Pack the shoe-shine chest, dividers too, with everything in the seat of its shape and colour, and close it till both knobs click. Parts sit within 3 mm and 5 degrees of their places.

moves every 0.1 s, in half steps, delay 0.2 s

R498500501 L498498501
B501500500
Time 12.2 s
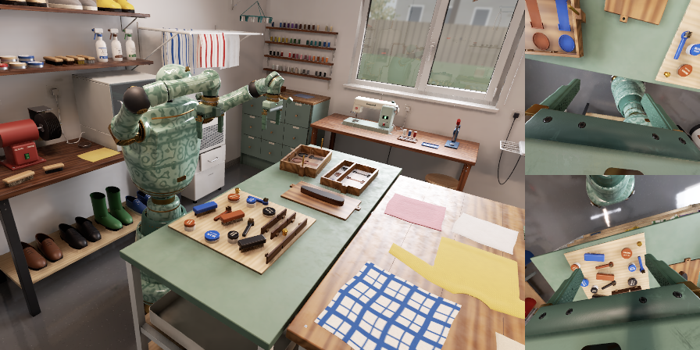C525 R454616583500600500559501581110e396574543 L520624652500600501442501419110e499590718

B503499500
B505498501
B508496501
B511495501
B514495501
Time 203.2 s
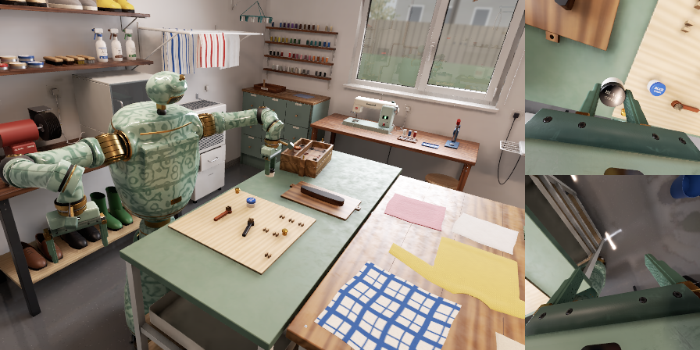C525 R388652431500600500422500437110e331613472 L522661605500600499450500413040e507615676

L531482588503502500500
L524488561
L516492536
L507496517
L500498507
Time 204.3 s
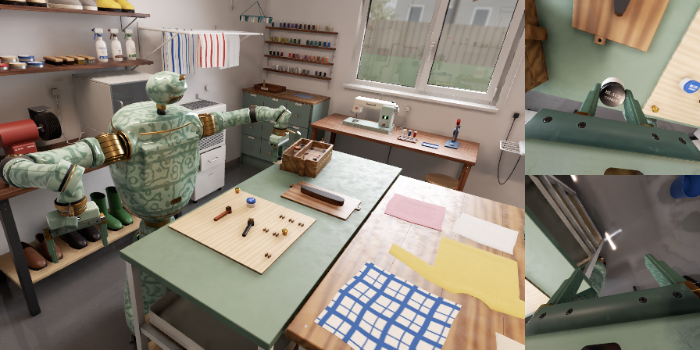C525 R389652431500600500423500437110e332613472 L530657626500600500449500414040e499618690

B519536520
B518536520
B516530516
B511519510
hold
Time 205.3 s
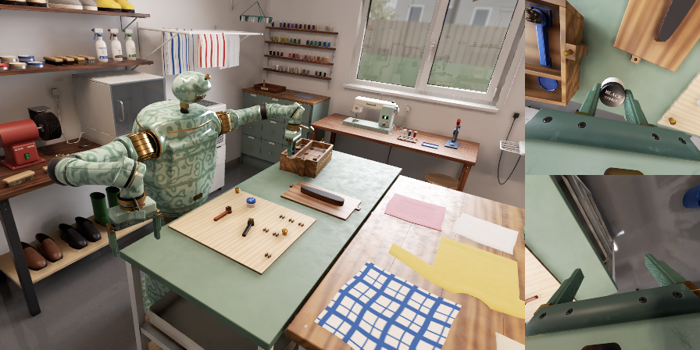C525 R422652441500600500428500431110e362613478 L548657646500600500456500410040e512618707

hold
L501500512
L508502529
L516502553
L522502575
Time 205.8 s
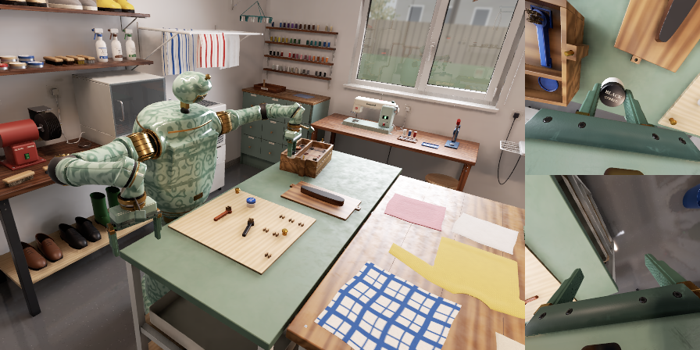C525 R422652441500600500428500431110e362613478 L549657647500600500456500410040e511618707

L529502595
L533504612
L536506619
L536506619
L536504619e480512514
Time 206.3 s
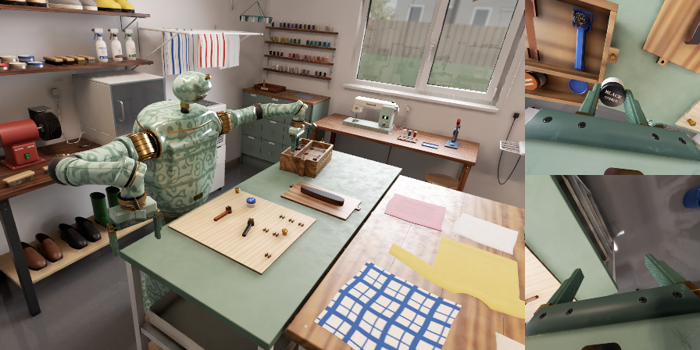C525 R422652442500600500428500431110e362613477 L555658669499600499456499410040e502621715

L536504619e489510508
L538504618e498506504
L538504618502500496500e503500498
L536506619e514496492
L536506615e526490484
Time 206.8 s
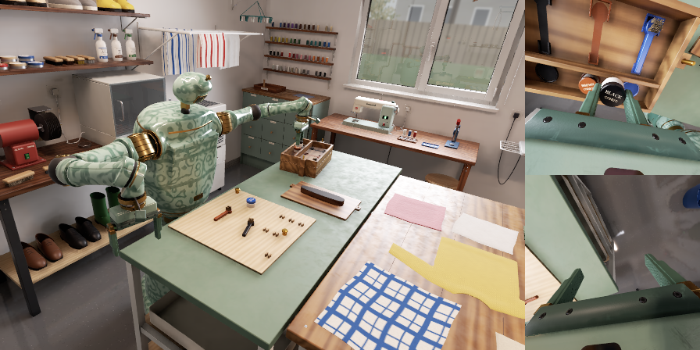C525 R422652442500600500428500431110e362613477 L565660701499600499456499410040e497623718

L532506600e534486478
L528506583
L518510556
L511512532
L507508513
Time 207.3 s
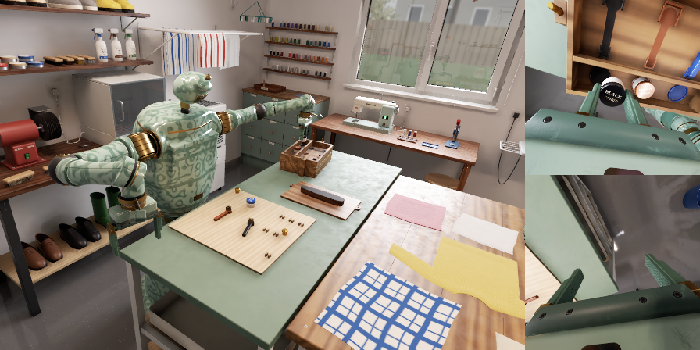C525 R422652442500600500428500431110e362613477 L574662731500600499456499410040e506620712

hold
hold
hold
hold
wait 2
L502506499501500502500
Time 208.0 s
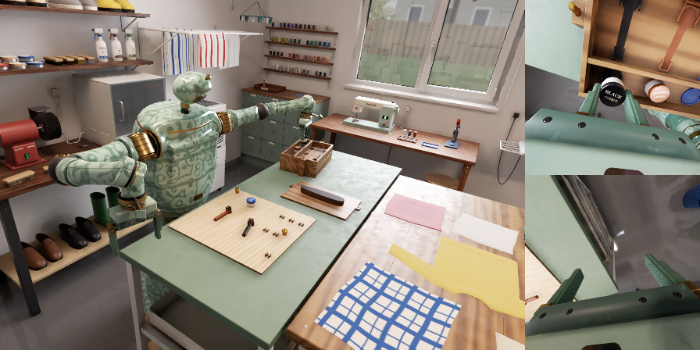C525 R422652442500600500428500431110e362613477 L575664734500600500456500410040e507620711

L503516500
L503526500
L500530500
L500526500
L500520500
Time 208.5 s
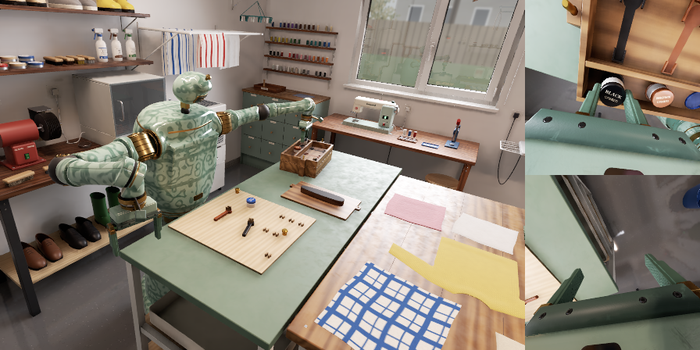C525 R422652442500600500428500431110e362613477 L576669734500600501456501410040e507620711

L500512500
L498508501
L498510501
L498512501
L500508500
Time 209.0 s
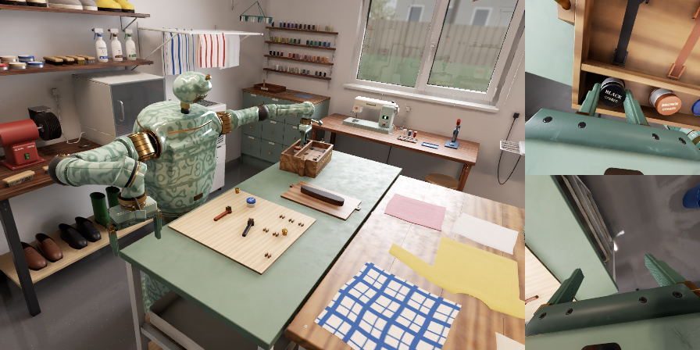C525 R422652442500600500428500431110e362613477 L576673734500600501456501410040e507621711

hold
hold
L500502500500500500511
hold
hold
hold
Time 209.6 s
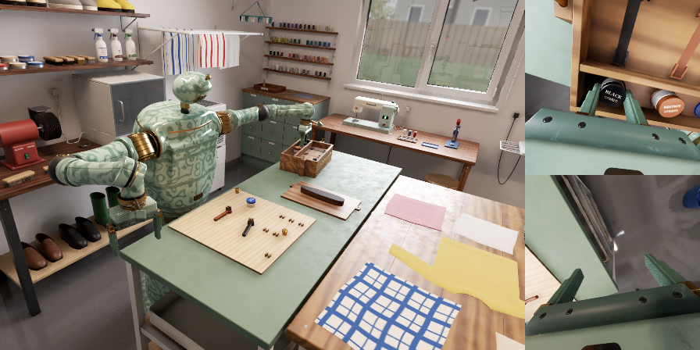C525 R422652442500600500428500431110e362613477 L576674734500600501456500410052e507621711

hold
hold
L498486501
L498470501
L499448498
L495434493500504500500
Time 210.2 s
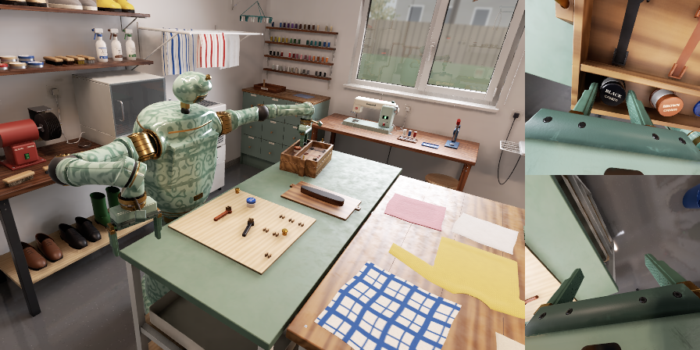C525 R422652442500600500428500431110e362613477 L576672734500600501456500410051e507621711

L483448470501522502500
L469472446501544502497
L458492427500558500500
L449502416498564501500e447520536
L446508408498566501500e455520527
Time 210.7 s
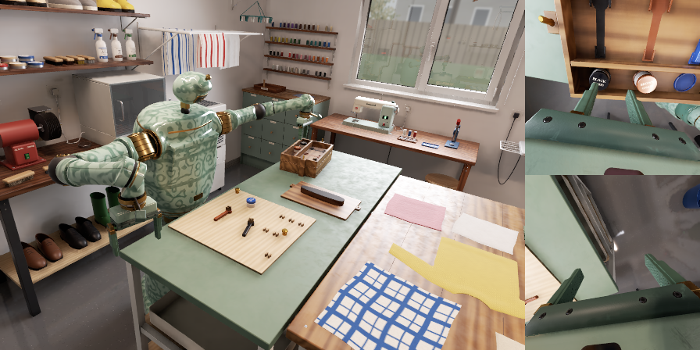C525 R422652442500600500428500431110e362613477 L570661724500600502432502426048e499621717

L448510407498568501500e462516520
L446508408500568503500e470510514
L446508408500568503500e480508510
L446510408498568504497e486508505
L448510407497570502500e492508506
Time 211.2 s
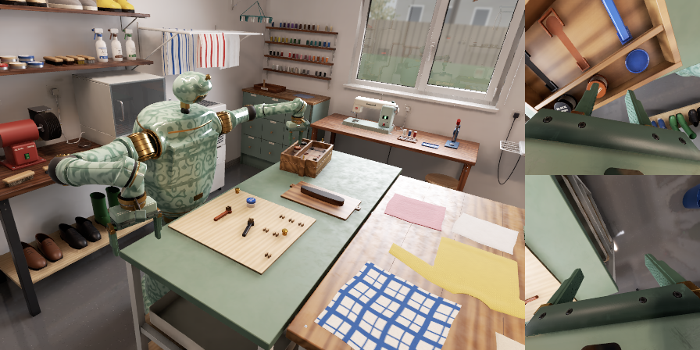C525 R422652442500600500428500431110e362613477 L556663699501600502402502480048e489625722

L448508407498570501500e498506501
L446508408498570501500e508500497
L446508408500570503500e514498492
L448508407500570503500e521496488
L448510407498568501500e528496485
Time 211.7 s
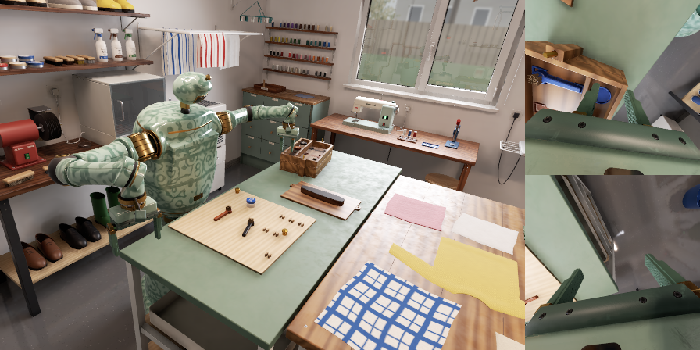C525 R422652442500600500428500431110e362613477 L544665677501600501407501538045e489627722

L446508408498568501497e535494480
L446508408498568501500
L448508410498570501500
L448508410501570502500
L446508408501568502500
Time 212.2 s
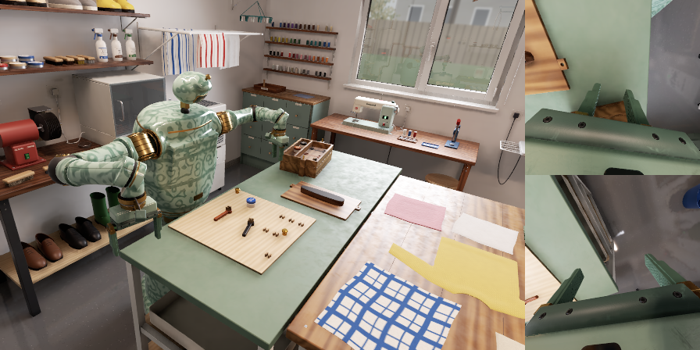C525 R422652442500600500428500431110e362613477 L529667649502600501455500589042e501623716

L446508408498568501500
L448508410498568501497
L446508408498570501500
L446508408500570503500e569468401
L446508408500570503500
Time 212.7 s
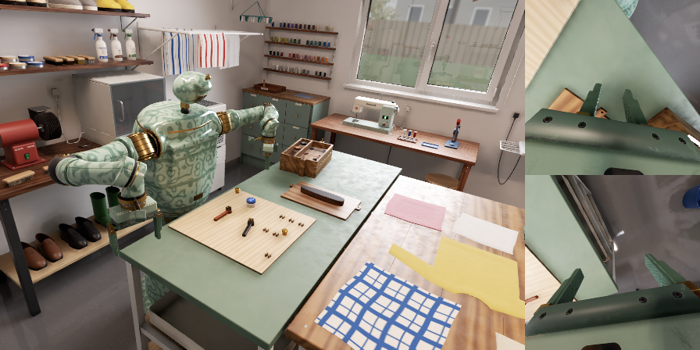C525 R422652442500600500428500431110e362613477 L517669627502600501510499599039e516617702

L446508408498568501500
L445508409498568501500
L448508410498568501497
L448508410498568501500
L446508408500570503500
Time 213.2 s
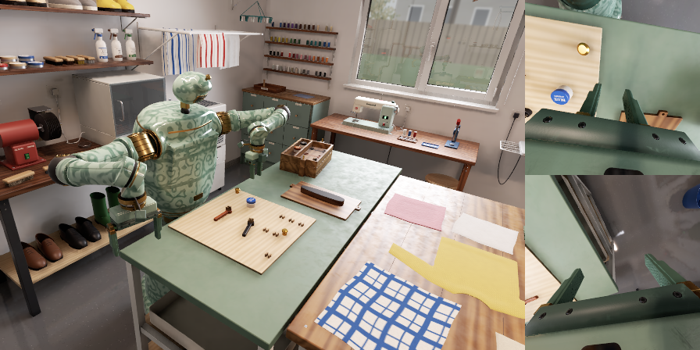C525 R422652442500600500428500431110e362613477 L502671600502600500572499569039e534611664

L446508408500570503500
L448508410498568501500
L446508411498568501500
L448508410498568501497
L446508408498568501500
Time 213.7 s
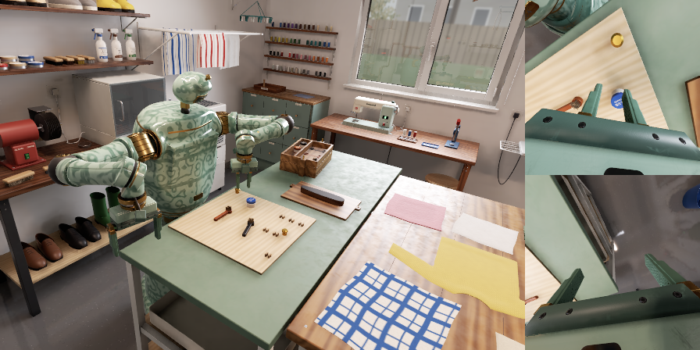C525 R422652441500600500428500431110e362613477 L489673578501600501598499518036e535614637

L446508408498568501500
L448510414498564501500
L455512424498554501500
L469516446498542501500
L482518471497526500500
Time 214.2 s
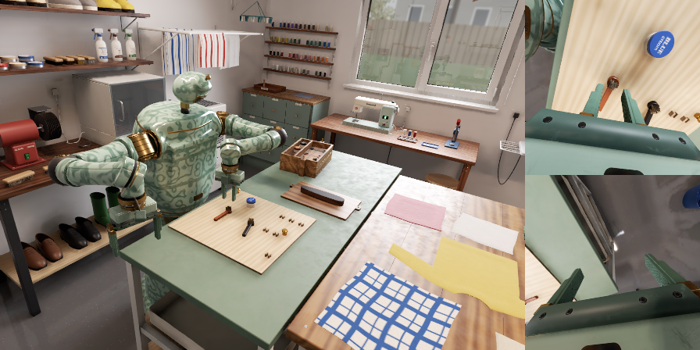C525 R422652441500600500428500431110e362613477 L475676552500600501589500454033e523623606

L490512490497512500500
hold
hold
L500500500
hold
hold
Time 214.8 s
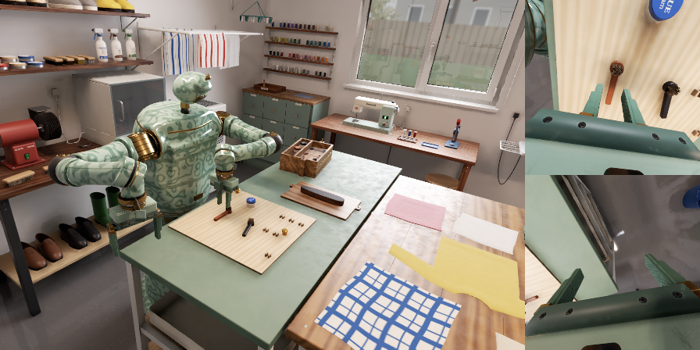C525 R422652441500600500428500431110e362613477 L472679548500600500583500444033e520627603

hold
hold
hold
L501500502
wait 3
L500510500
L501524502
L501538502
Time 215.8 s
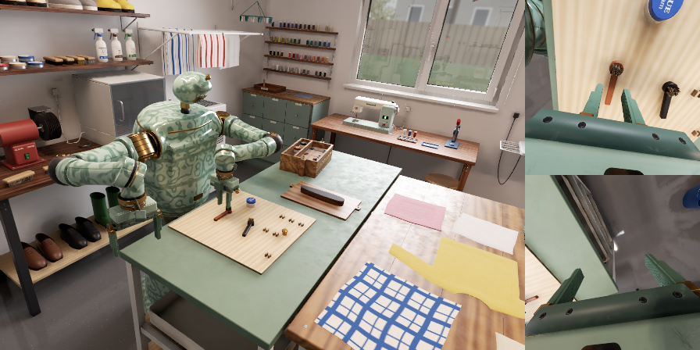C525 R422652441500600500428500431110e362613477 L473680548500600500583500444033e520628603

L501544502
L500536500
L500524500500500500500
hold
hold
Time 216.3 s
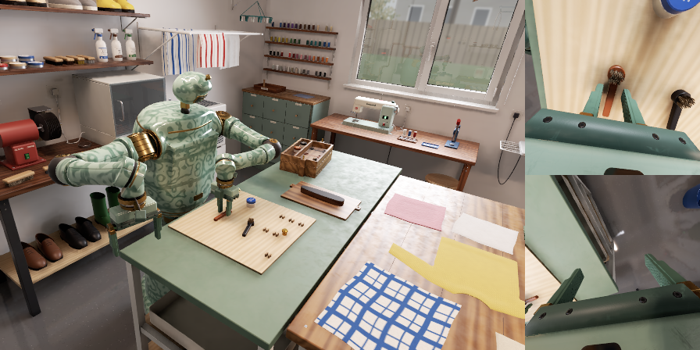C525 R422652441500600500428500431110e362613477 L473689548500600500583500444033e520634604

hold
L498500501500500500474
hold
hold
hold
hold
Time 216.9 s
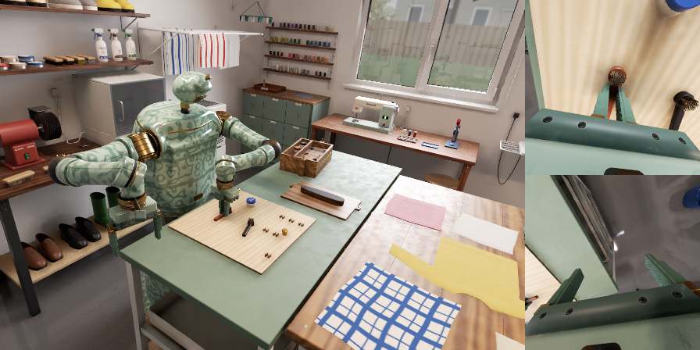C525 R422652441500600500428500431110e362613477 L473690548500600500583500444013e520636604

hold
L501486502
L503472505500498500500
L513460518500484500500
L524454534500466500500
L538460554500450500500
L550472570501440502500
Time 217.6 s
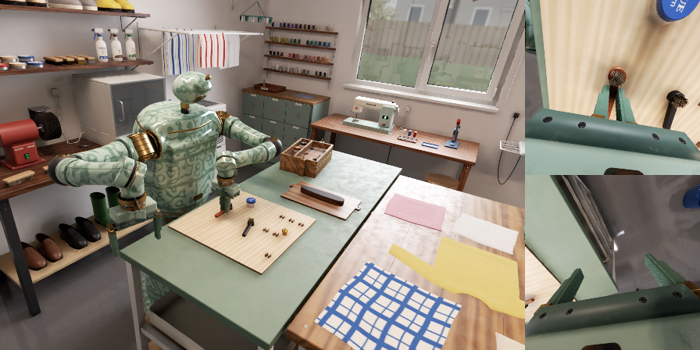C525 R422652441500600500428500431110e362613477 L474685549500600500586500448013e521631605

L556480575501434502500
L554486575503434500500
L554488575503432500500
L555486574503432500500
L556486575500432500500
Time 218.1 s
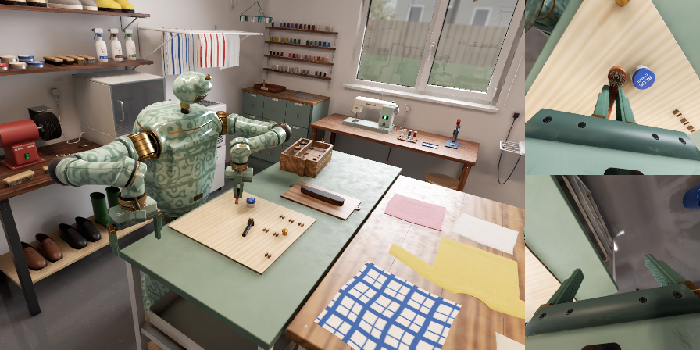C525 R422652442500600500428500431110e362613477 L487677567500600499600500501013e532620625

L555486576500432500500
L555486576503432500500
L555486574503434500500
L556486575503432500500
L556488575500432500500
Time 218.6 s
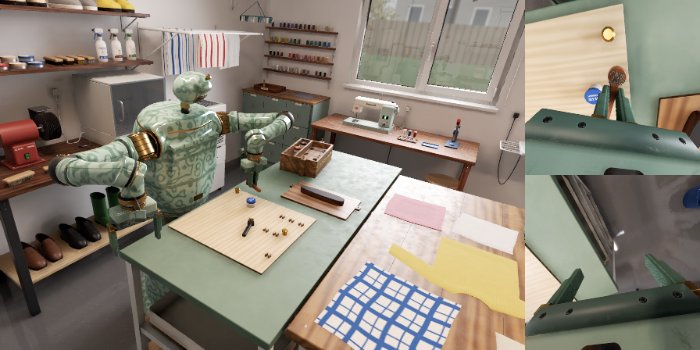C525 R422652442500600500428500431110e362613477 L503674587500600499579501561013e536613652

L556488575500432500500
L556486575503432500500
L555486574503432500500
L556486575502430499500
L556486575500432500500
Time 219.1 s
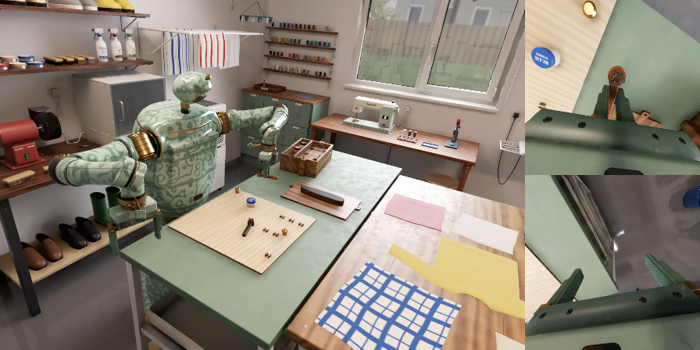C525 R422652442500600500428500431110e362613477 L520669609500600499521501598013e528611684

L556486575501432502500
L556488575503432500500
L557488572503432500500
L558486574502432499500
L556486575502432499500
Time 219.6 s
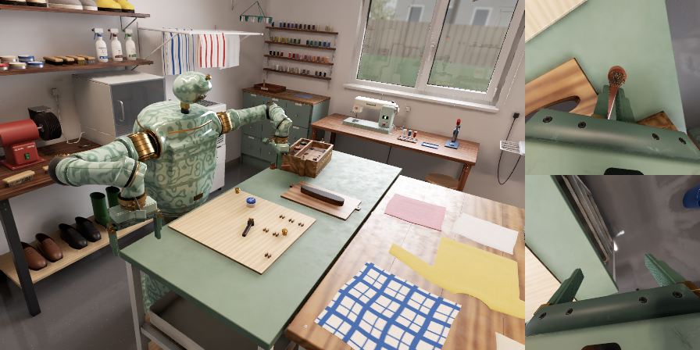C525 R422652442500600500428500431110e362613477 L533666627500600499464501593013e519614699

L558486577500432500500
L556486575500432500500
L555488574503432500500
L558488574503432500500
L559486576502432499500
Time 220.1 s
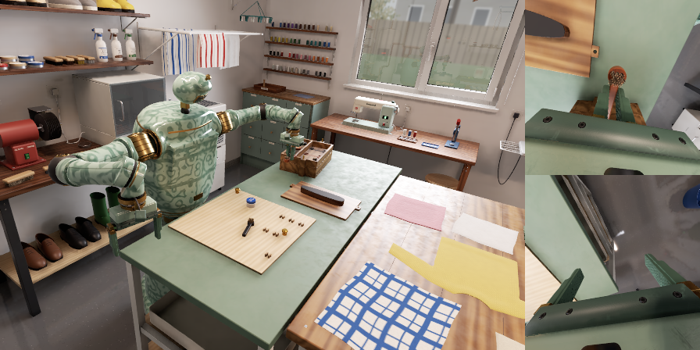C525 R422652442500600500428500431110e362613477 L549663647500600499416500554013e510619708

L558486577500430500500
L556486575500432500500
L556486575502432499500
L556486575502432499500
L558486577503432500500
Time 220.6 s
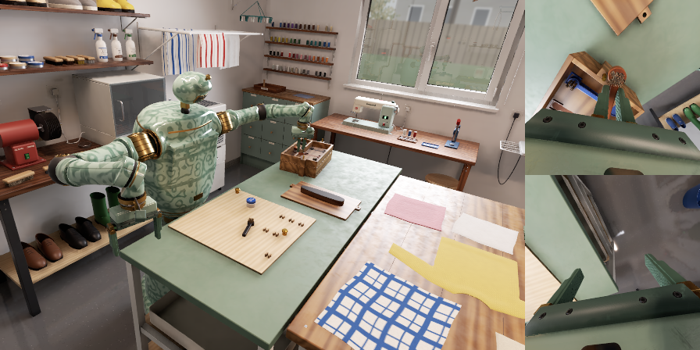C525 R422652442500600500428500431110e362613477 L564659667499600499400499492013e508620711

L559488578503432500500
L559492576502432499500
L553500570502432499500
Re501500502 L546512561502436499500e521482478
L537528548502452499500
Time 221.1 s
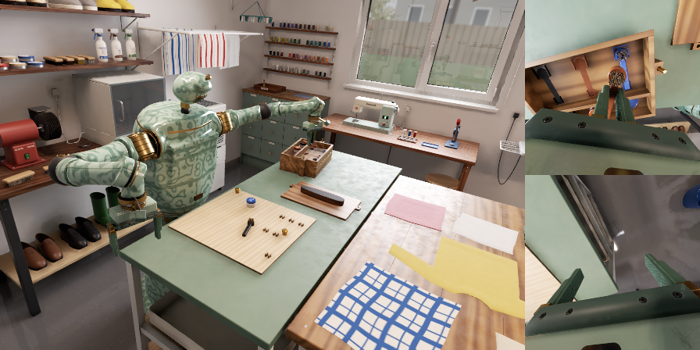C525 R422652442500600500428500431110e362613477 L581656689499600499429499429013e513617705

L528540536500468497500
L516542523
L508534511502496499500
L502518503
hold
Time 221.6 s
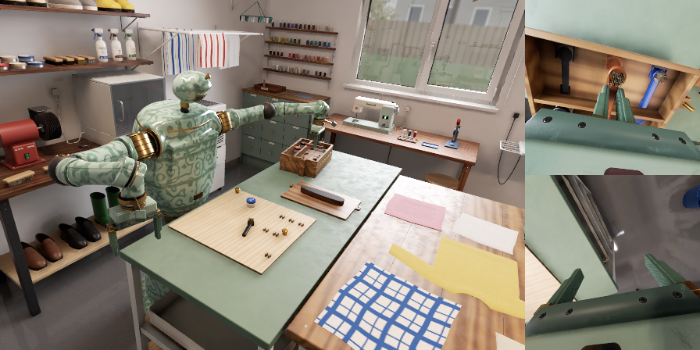C525 R422652442500600500428500431110e362613477 L588664699500600499455499411013e516616702

hold
hold
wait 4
L498508501
L498518501501498502500
L500526500
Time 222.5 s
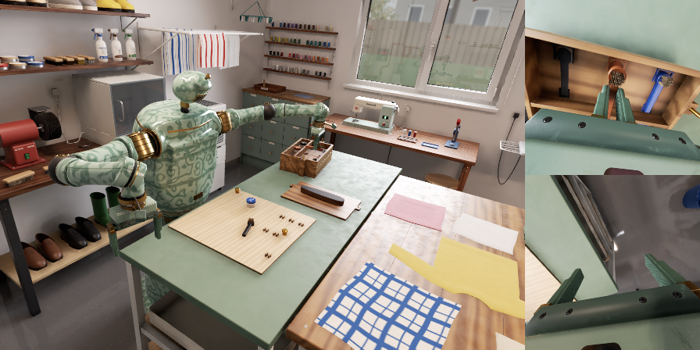C525 R422652442500600500428500431110e362613477 L589667700500600500455500411013e516617702

L500528500
L500526500
L498518501
L498510501
L500506500
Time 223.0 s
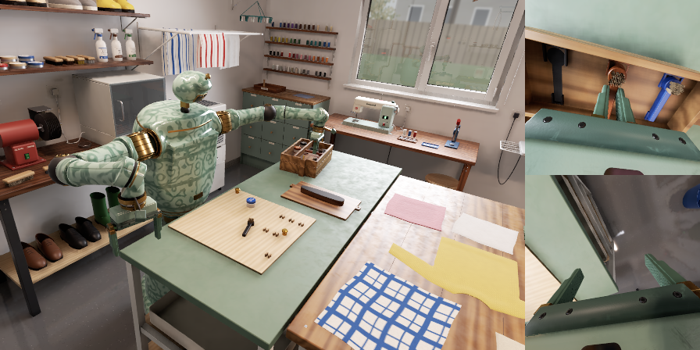C525 R422652442500600500428500431110e362613477 L589674700499600501456500410013e516618702

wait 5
L498500501
hold
L498502501
L500504500
L500508500
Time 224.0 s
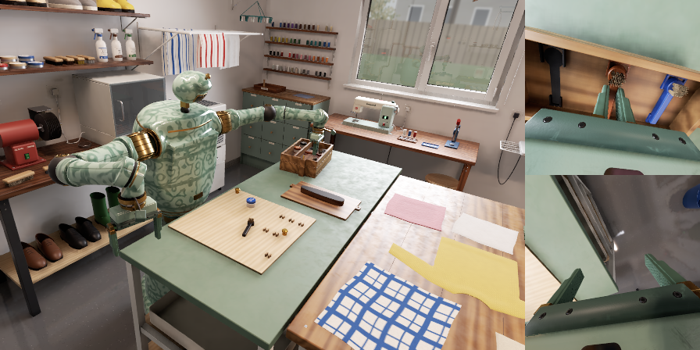C525 R422652442500600500428500431110e362613477 L589675700499600501456500410013e516618702

L499512498
hold
L498502501
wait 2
L498502501500500500510
hold
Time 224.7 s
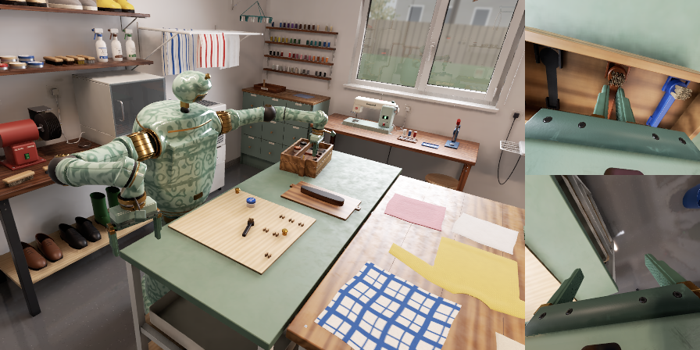C525 R422652441500600500428500431110e362613477 L589677699499600501456500410013e516619702

hold
hold
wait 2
L501488502
L500470500
L495446493
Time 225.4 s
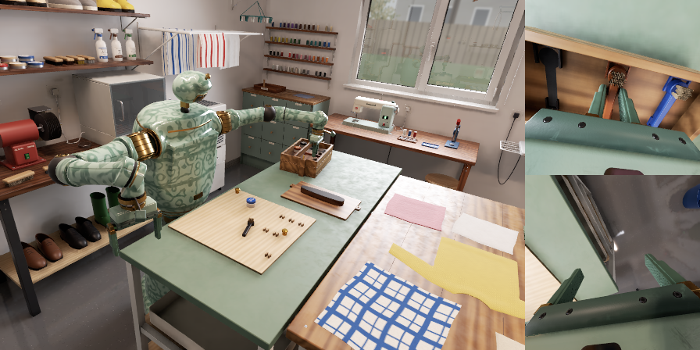C525 R422652442500600500428500431110e362613477 L588677700499600501456500410023e516619702

L490428483500502500500
L476428456500512500500
L459440426500520500500
L450466406500524500500
L443488393501526502503
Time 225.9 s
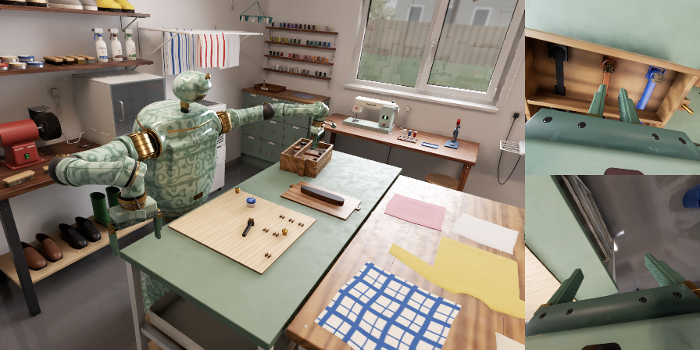C525 R422652442500600500428500431110e362613477 L585661693500600501451500413023e513617705

L440500388501526502500
L440504388500526503500
L441506390498526504500
L440506385497526502500
L440506385498526501500
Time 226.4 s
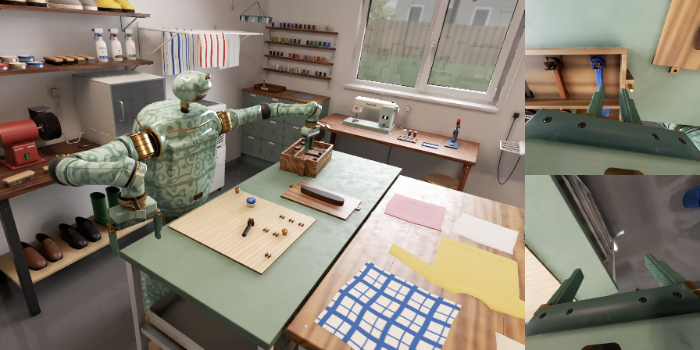C525 R422652442500600500428500431110e362613477 L570659664500600502432502427026e513617705

L440506388498526501500
L440506388500526503500
L440506388500526503500
L440506388498526501500
L440506388498526501503
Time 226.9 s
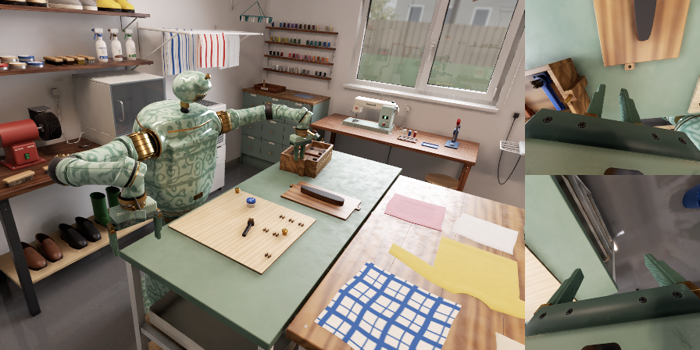C525 R422652442500600500428500431110e362613477 L556660636500600502417501444026e520615698

L438504387498526501500
L440504388498526501500
L441506390497526502500e526440405
L440508388497526502500
L441504387497526500500
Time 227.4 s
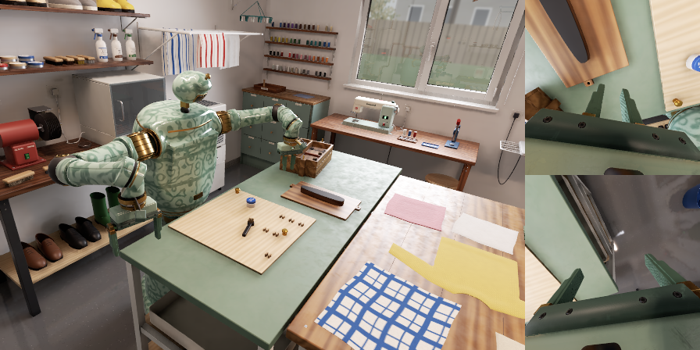C525 R422652442500600500428500431110e362613477 L538662603500600501405501468029e532607672

L440506388498526501500
L441504387498526501500
L440506388498526501500
L440506388498526501500
L438506387497526500503
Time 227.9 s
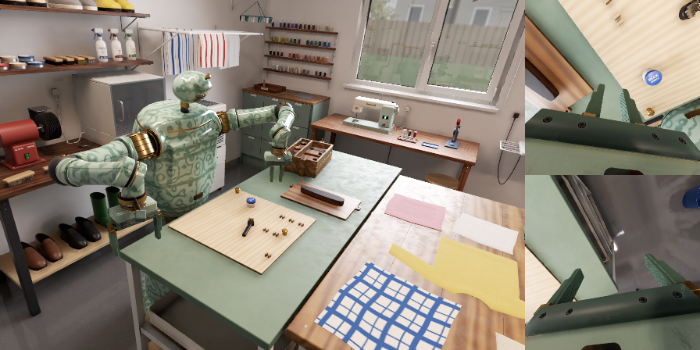C525 R422652442500600500428500431110e362613477 L525663575500600501401500489029e534602647

L440506388497526500500
L438508387497526500500
L441516390498526501500
L444528395498526501500
L456548418497520500500
